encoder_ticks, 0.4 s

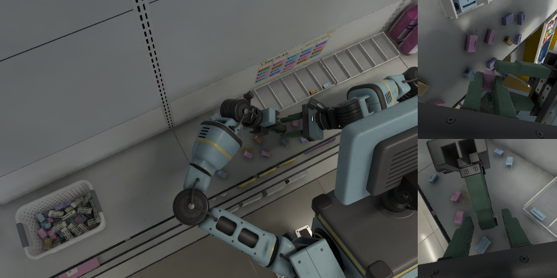R joints 106 24 -71 124 -118 67 -140, 435 69 1082, 37 66 -65, 87 -50 -1, 44. L joints 121 43 -92 99 -39 71 19, 440 80 1071, -36 -67 -65, -32 -56 76, 16. Torso joints 427. Base. Camera 177 484 2136, 30 -16 -94, -44 -90 1
3257,2326,1240,3456,706,2815,455,44,3429,2540,1003,3178,1605,2850,2268,16,427,0,0,2048

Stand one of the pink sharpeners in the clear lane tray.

3251,2316,1233,3446,693,2810,455,44,3429,2540,1003,3178,1606,2850,2267,12,427,0,0,2048
